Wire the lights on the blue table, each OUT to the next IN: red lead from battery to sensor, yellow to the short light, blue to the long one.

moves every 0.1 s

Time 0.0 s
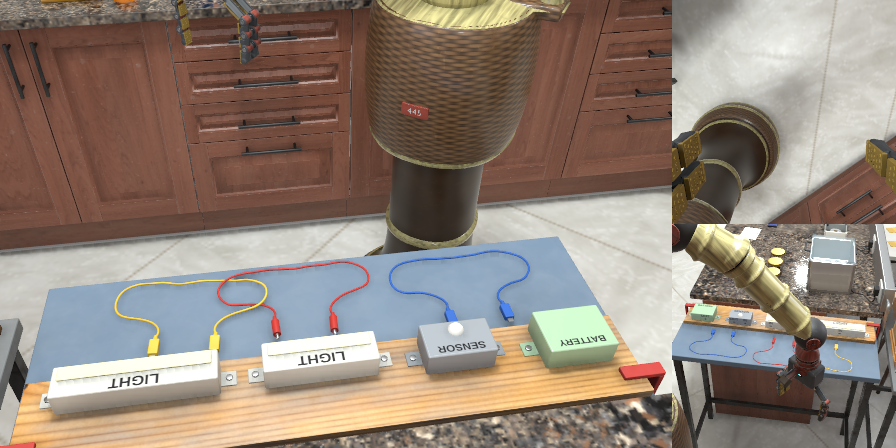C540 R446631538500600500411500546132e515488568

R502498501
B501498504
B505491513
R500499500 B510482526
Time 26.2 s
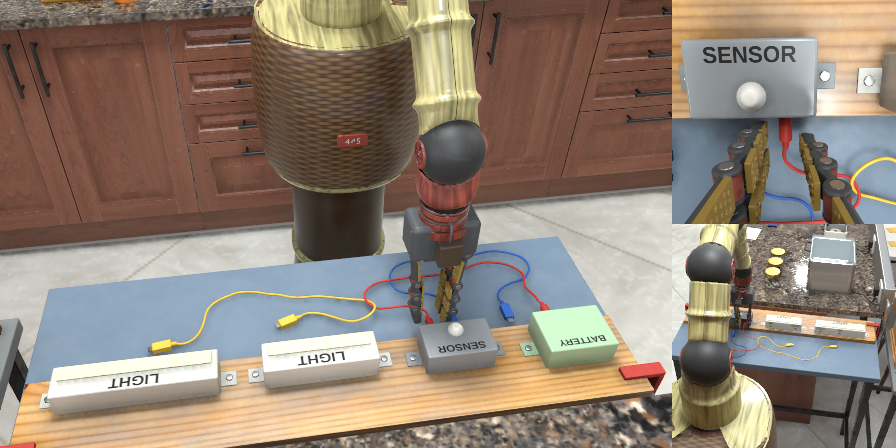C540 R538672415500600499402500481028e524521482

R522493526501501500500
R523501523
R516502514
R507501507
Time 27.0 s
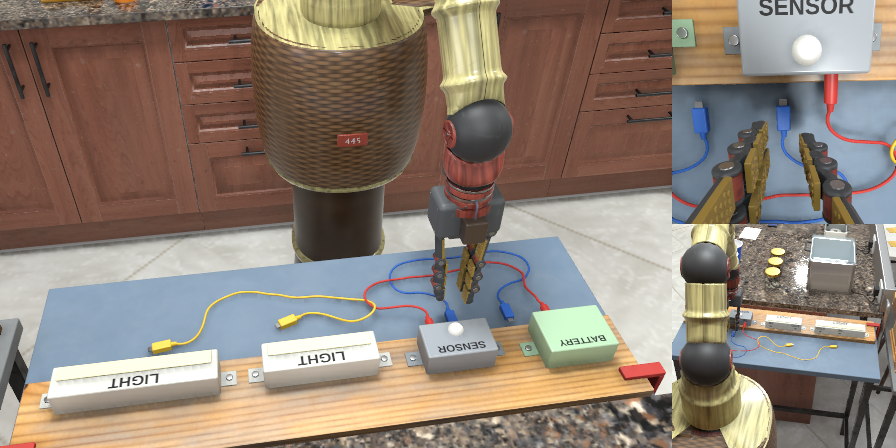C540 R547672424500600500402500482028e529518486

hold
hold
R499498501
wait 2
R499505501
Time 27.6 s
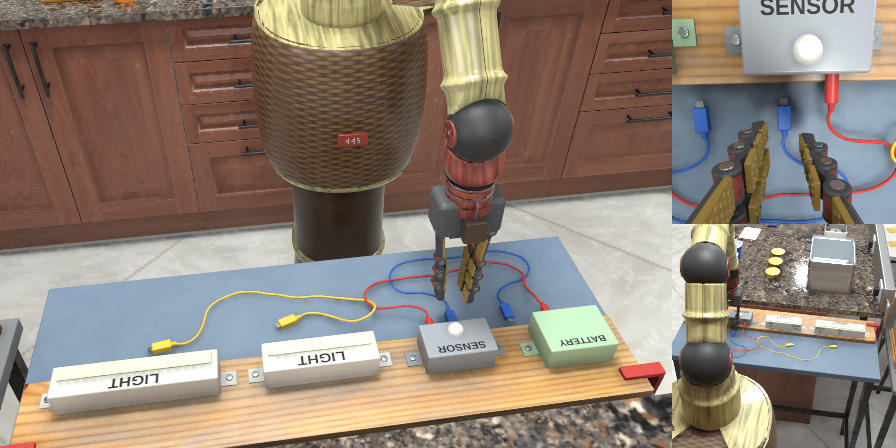C540 R547672424500600500402500482028e529518486

R499513501
R499521501
R499522501
R499518501
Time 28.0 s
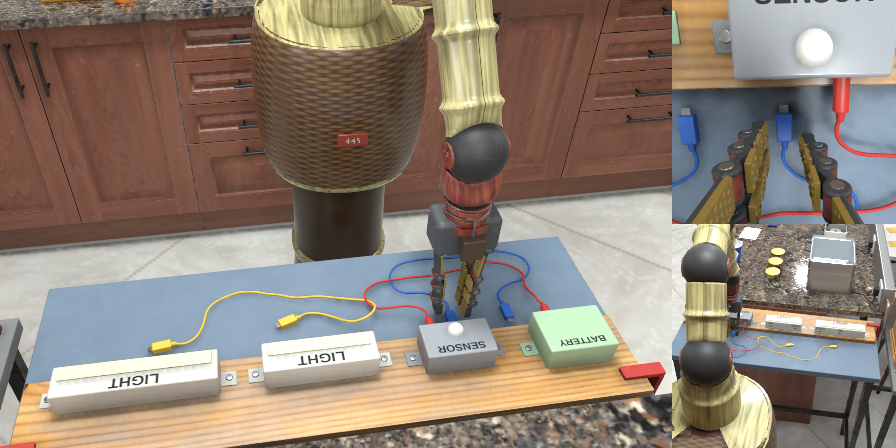C540 R547680424500600501402500482028e530524483

R499512501
R499504501499500500500
hold
hold
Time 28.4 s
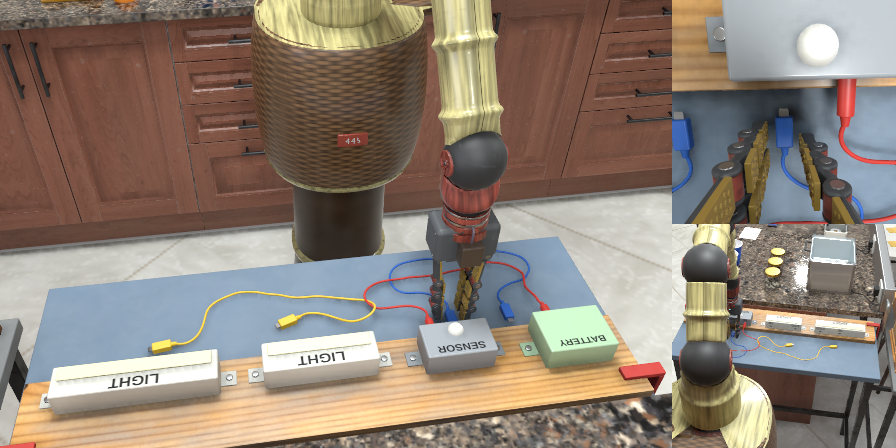C540 R548683424500600500402500482028e530526482

R499499501500500500490
R499499501500500500490
R499499501500500500490
hold
R499499501500500500475
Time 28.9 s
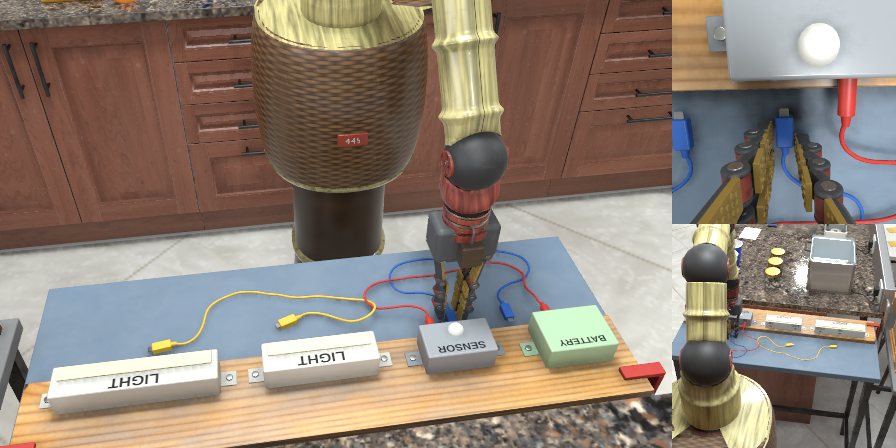C540 R548683425500600500402500482017e530526482

hold
hold
hold
hold
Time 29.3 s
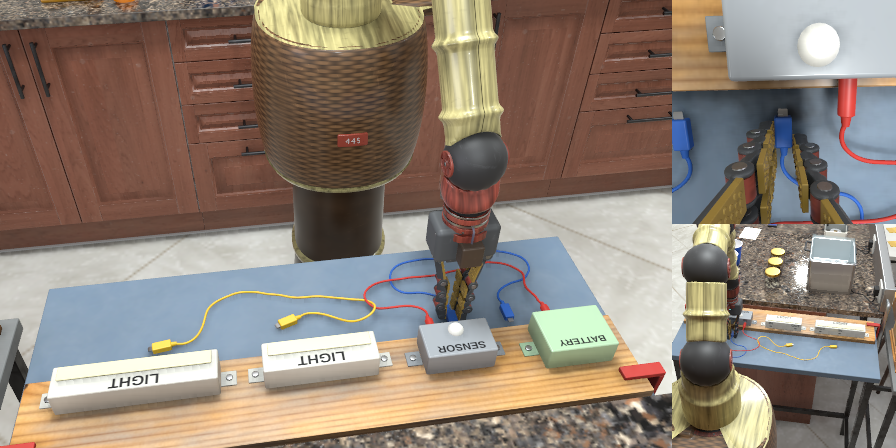C540 R548683425500600500402500482014e530526482

hold
hold
hold
hold
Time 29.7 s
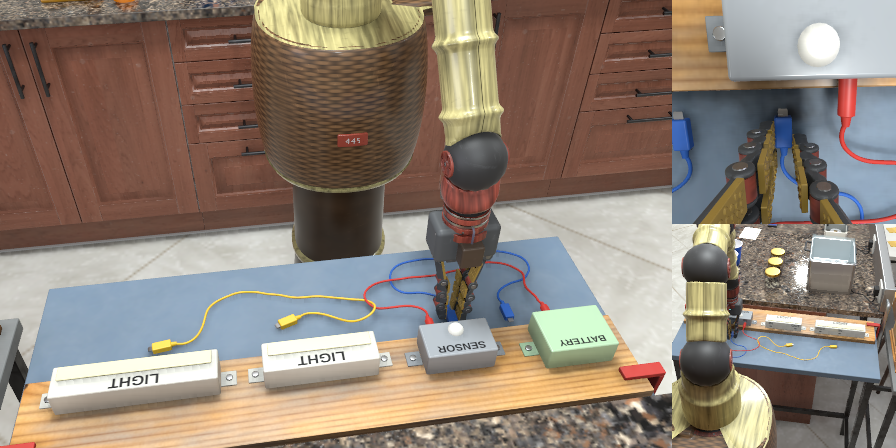C540 R548683425500600500402500482014e530526482

hold
R500491501
R503484502
R515482504500501500500
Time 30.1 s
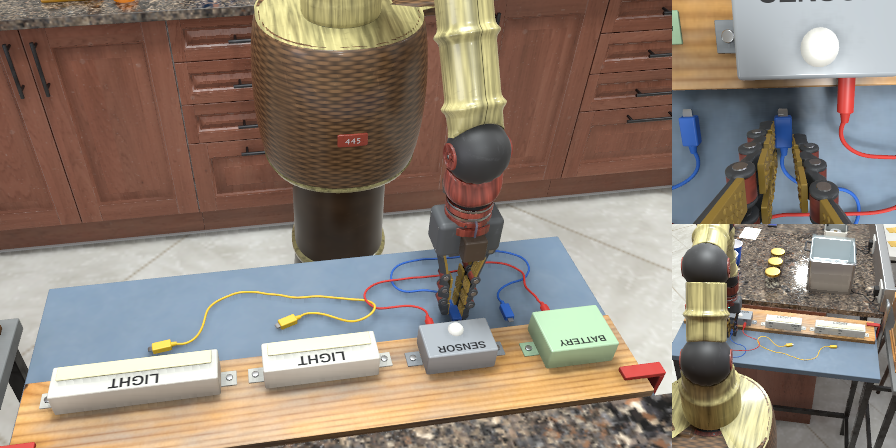C540 R549679425500600500402500482013e530524483

R526488507
R529499507500501500500
R524508505
R512512504
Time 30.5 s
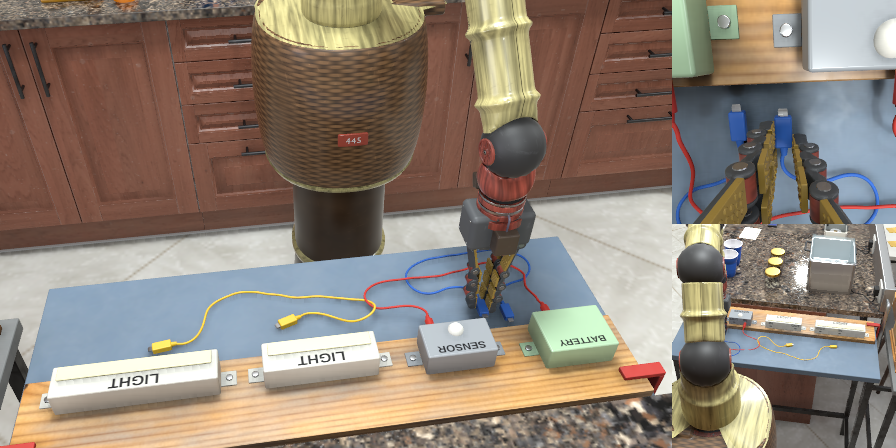C540 R560680427499600500401499484013e537525485

R503510501
R498505501
R498500501
hold
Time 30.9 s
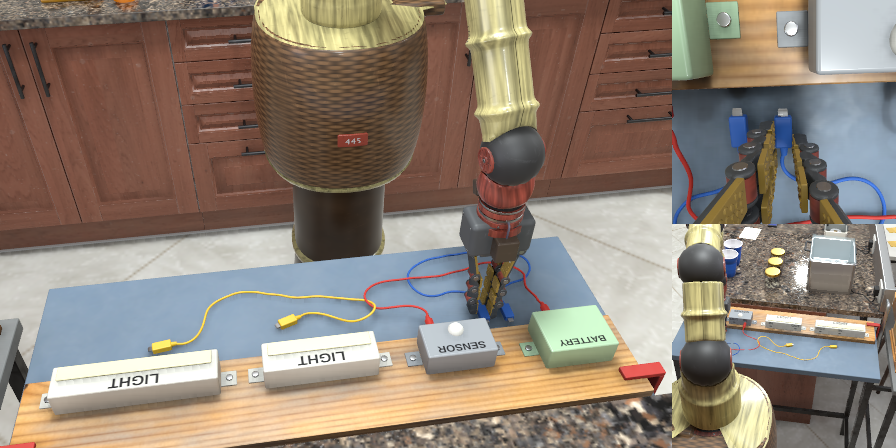C540 R560683427500600500401500484013e538527484

hold
R500498501500500500514
hold
hold
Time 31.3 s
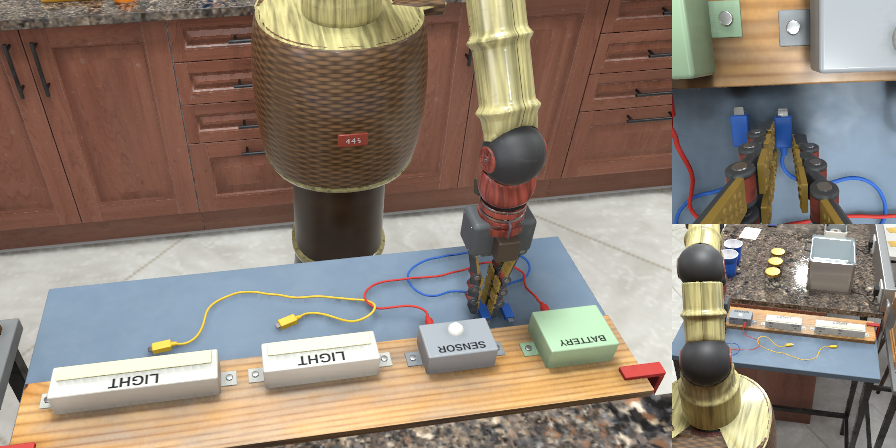C540 R560683427500600500401500484015e538527484

hold
hold
hold
R499497501
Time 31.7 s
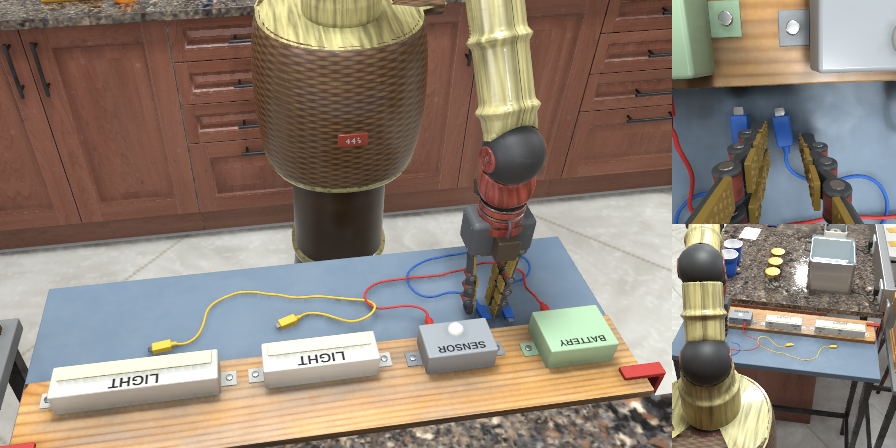C540 R560683427500600500401500484028e538527484

R498488501
R497477500500501500500
R488469499500505500500
R477470500500511500500
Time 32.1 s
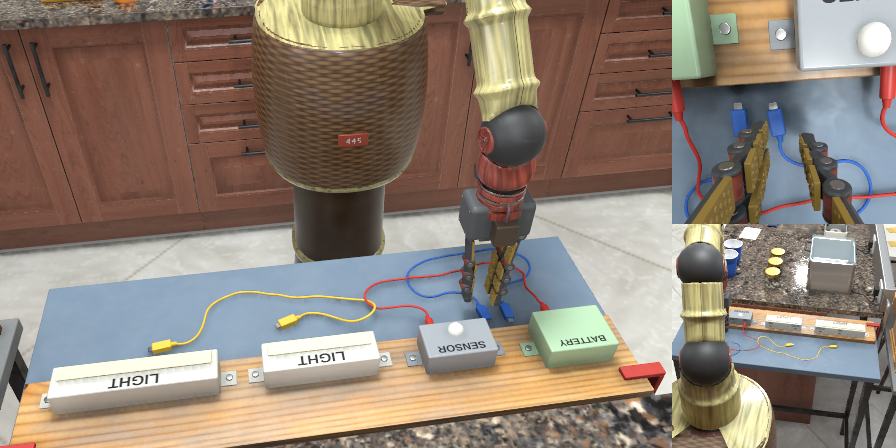C540 R557674427500600500401500488028e536521487

R467478499500516500500
R462486498500518500500
R459492498501519500500
R459493498501519500500
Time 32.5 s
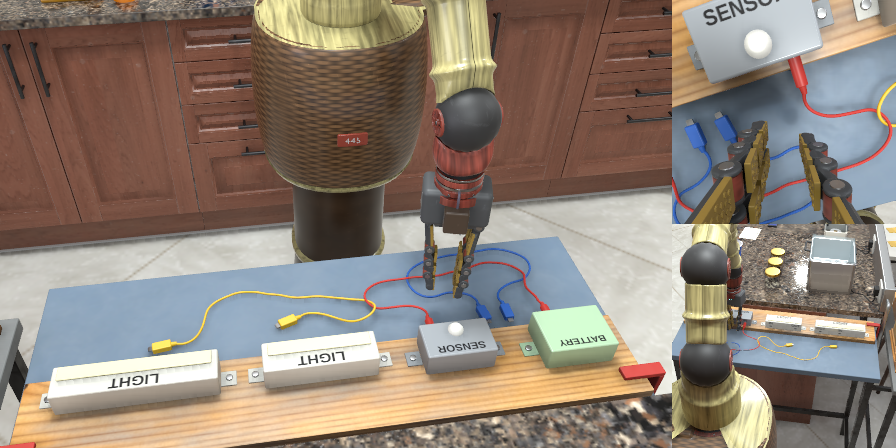C540 R542669426500600500401500514028e527515488

R459493498500519500500
R459492498500519501500
R458494498500519501500
R459496497500519501500
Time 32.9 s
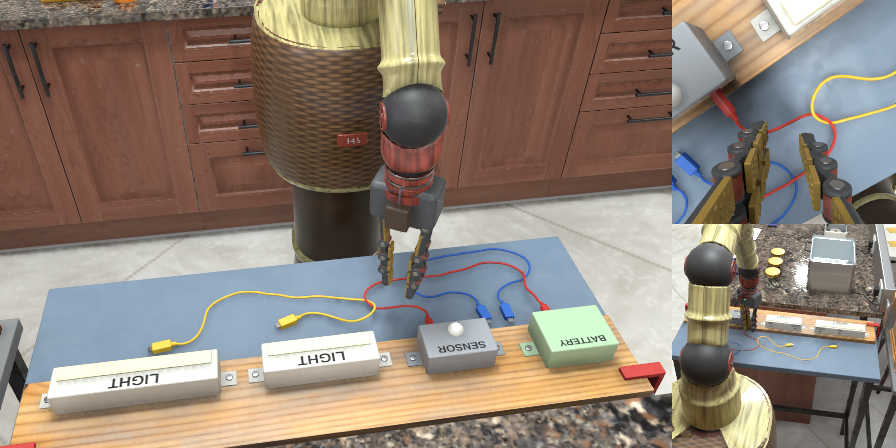C540 R527667424500600500407500538028e517513488

R459500498500519500500
R459502498500519500500
R458504498500519501500
R459504497500519501500
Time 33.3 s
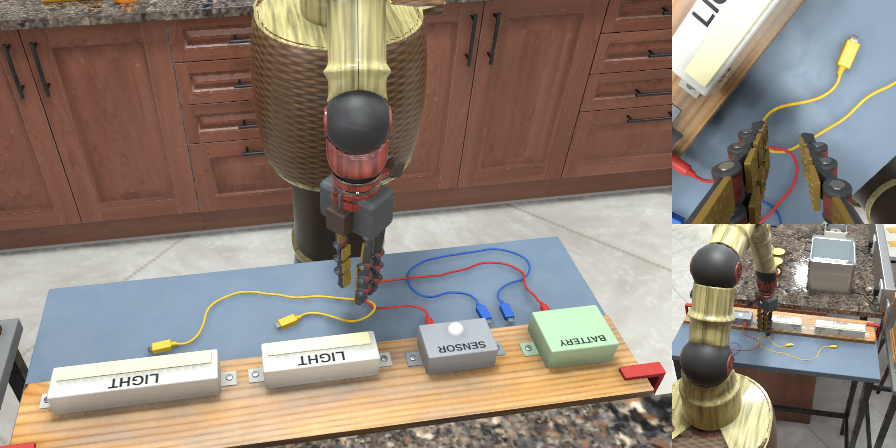C540 R510668423500600500421500562028e508514486

R460504498500519501500
R461504498500519500500
R464504499500517500500
R469503499499514501500
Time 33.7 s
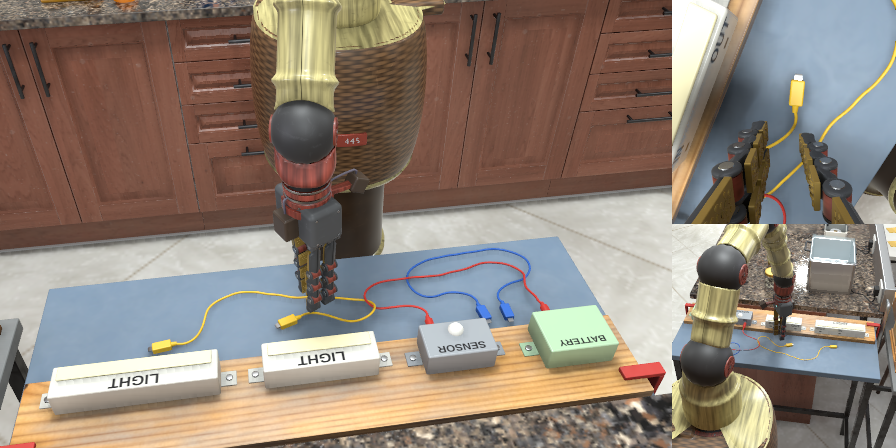C540 R492671422501600501442500582028e498516484

R477502499499511501500
R486500500500507501500
R493499500500503501500
hold
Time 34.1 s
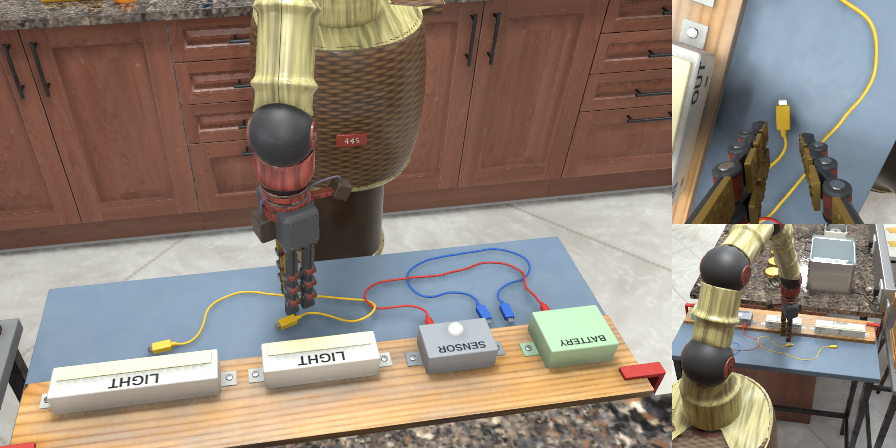C540 R487671421500600500450500586028e495517484

hold
R501499502500500500500
hold
hold
R500505501
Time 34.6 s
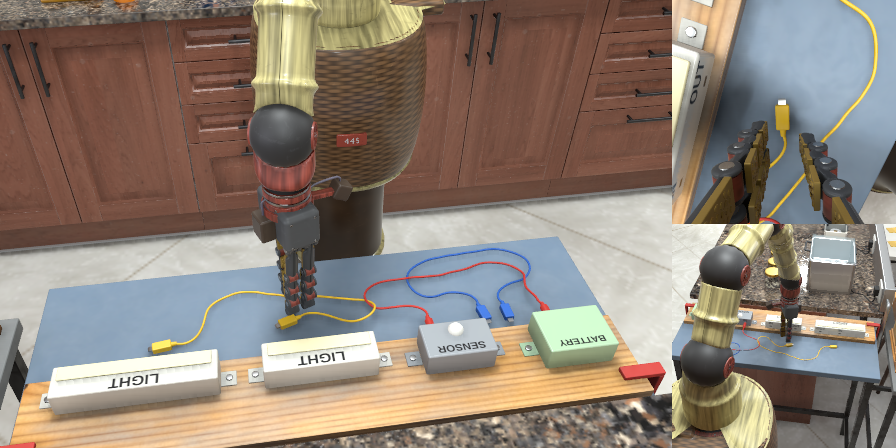C540 R487671421500600500450500586028e495517484

R500513500
R501521500500501500500
R501522499
R500518501
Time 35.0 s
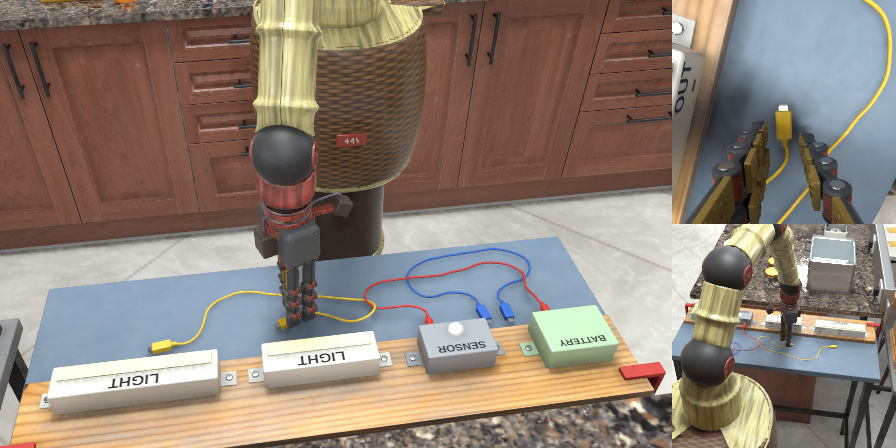C540 R487679421500600501450500587028e494523480

R500511501
R500504501
hold
hold
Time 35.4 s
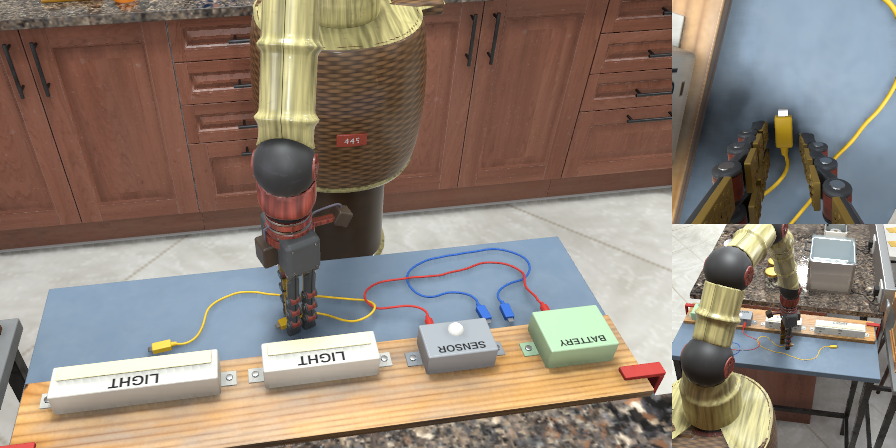C540 R487683421500600500450500587028e494526479

R500499501500500500472
hold
hold
hold
hold
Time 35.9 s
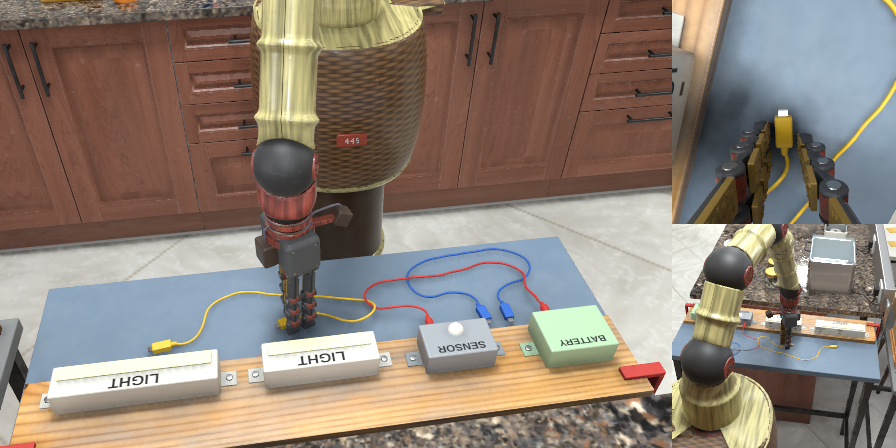C540 R487683421500600500450500587021e494526479

hold
hold
hold
hold
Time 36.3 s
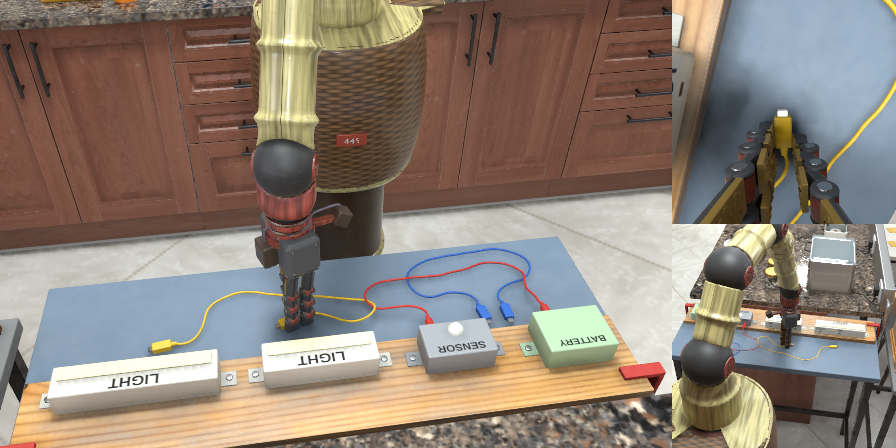C540 R487683421500600500450500587014e494526479

hold
hold
hold
R500487501
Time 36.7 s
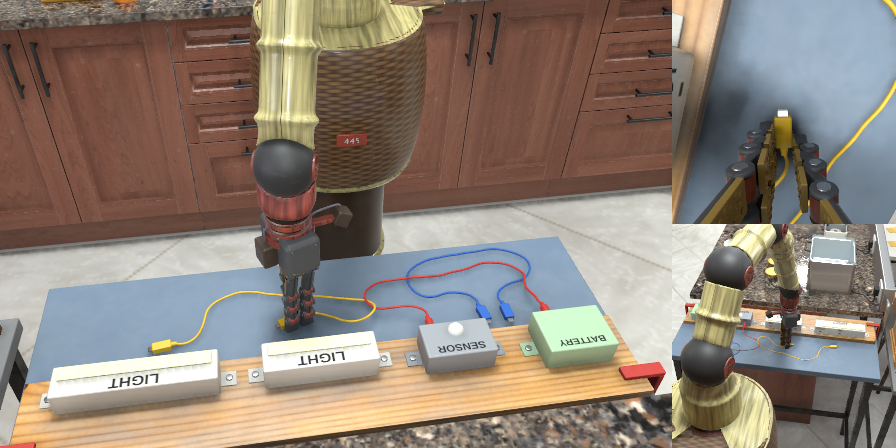C540 R487683421500600500450500587014e494526479

R501475501500498500500
R506466501499492500500
R514468504500485500500
R525478503500481500500
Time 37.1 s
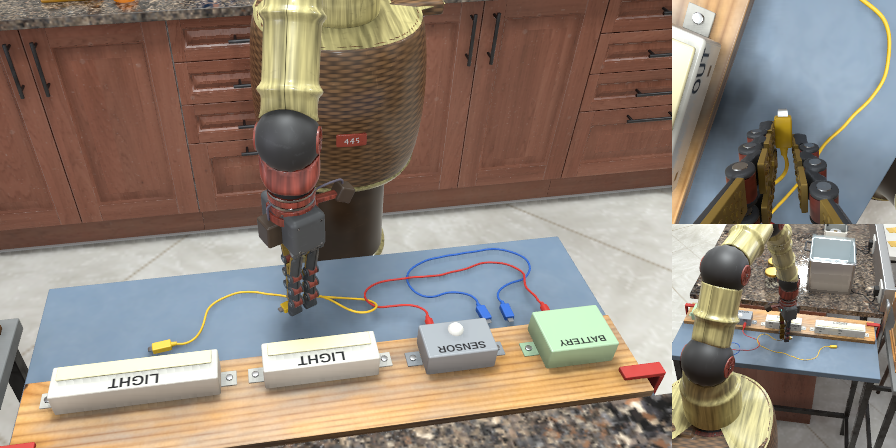C540 R490672421500600499441501581014e496517484

R533489504501480500500
R537497504501480500500
R538498504500480500500
R538499505500480499500
